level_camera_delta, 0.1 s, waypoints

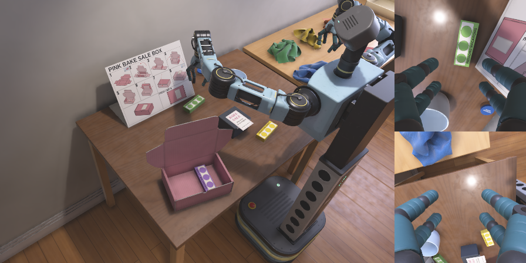R 710 788 1363, 0 100 0, 46 0 -89, 55, tips 18 -36 131, 19 36 131, -19 36 131, -19 -35 131. L 69 914 1196, 0 100 -1, -87 1 49, 55, tips 18 36 131, 19 -36 131, -19 -36 131, -19 36 131. Base. Camera 1093, 5 73 68, 100 -7 0

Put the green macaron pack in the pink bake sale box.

R501500500500501500501t500500500i500500500m500500500r500499499 L490579498501519501501t500500500i500500500m500501500r500500500 B500500500
